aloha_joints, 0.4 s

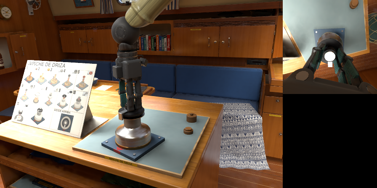R joints 135 -8 7 86 0 -49 131, 839 -79 167, 0 0 -100, -86 51 0, 37. Torso joints 667. Base. Camera 446 522 435, 48 -82 -32, -87 -49 -5
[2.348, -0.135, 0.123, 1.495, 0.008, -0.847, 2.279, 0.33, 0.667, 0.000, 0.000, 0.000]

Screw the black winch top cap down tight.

[2.348, -0.144, 0.112, 1.494, 0.027, -0.847, 2.317, 0.24, 0.667, 0.000, 0.000, 0.000]
